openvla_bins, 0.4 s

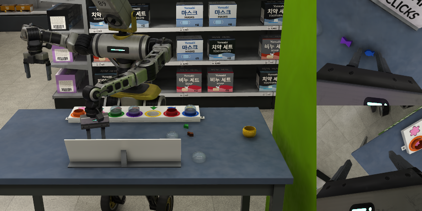R -580 -140 1970, 2 93 38, 93 12 -34, 110. L -248 154 1639, 5 96 27, -98 10 -17, 43. Base. Camera 779, -2 -92 -38

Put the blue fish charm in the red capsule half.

128 128 128 128 128 128 255 128 128 128 128 128 128 55 128 128 128
